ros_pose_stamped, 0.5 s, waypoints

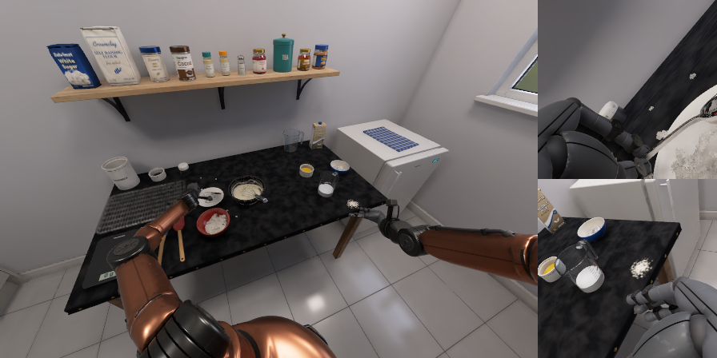R 562 -89 239, 25 86 -43, 80 -44 -41, 81, tips 13 -10 103, 18 89 104, 3 90 105, -11 90 102. L 524 674 55, 33 28 -90, -66 -62 -43, 0, tips 13 -33 104, 20 -42 105, 5 -44 105, -8 -36 47. Camera 57 35 760, 68 31 -66, 41 -91 0
right_pose: {position: {x: 0.5619, y: -0.0889, z: 0.2386}, orientation: {x: -0.778, y: -0.334, z: -0.338, w: 0.411}}
right_gripper: {position: 0.0806}
right_thumb: {thumb_x: 0.0125, thumb_y: -0.0103, thumb_z: 0.1033}
right_index: {index_x: 0.0178, index_y: 0.0890, index_z: 0.1043}
right_middle: {middle_x: 0.0033, middle_y: 0.0896, middle_z: 0.1053}
right_ring: {ring_x: -0.0106, ring_y: 0.0899, ring_z: 0.1022}
left_pose: {position: {x: 0.5240, y: 0.6739, z: 0.0547}, orientation: {x: -0.895, y: 0.388, z: -0.097, w: 0.197}}
left_gripper: {position: 0.0000}
left_thumb: {thumb_x: 0.0127, thumb_y: -0.0325, thumb_z: 0.1040}
left_index: {index_x: 0.0201, index_y: -0.0416, index_z: 0.1052}
left_middle: {middle_x: 0.0048, middle_y: -0.0444, middle_z: 0.1052}
left_ring: {ring_x: -0.0084, ring_y: -0.0358, ring_z: 0.0472}

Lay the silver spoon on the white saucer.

right_pose: {position: {x: 0.5617, y: -0.0889, z: 0.2387}, orientation: {x: -0.778, y: -0.334, z: -0.339, w: 0.411}}
left_pose: {position: {x: 0.5257, y: 0.6748, z: 0.0407}, orientation: {x: -0.894, y: 0.387, z: -0.100, w: 0.201}}
left_thumb: {thumb_x: 0.0174, thumb_y: -0.0496, thumb_z: 0.0969}
left_index: {index_x: 0.0173, index_y: -0.0318, index_z: 0.1003}
left_middle: {middle_x: 0.0044, middle_y: -0.0377, middle_z: 0.1020}
left_ring: {ring_x: -0.0083, ring_y: -0.0349, ring_z: 0.0480}
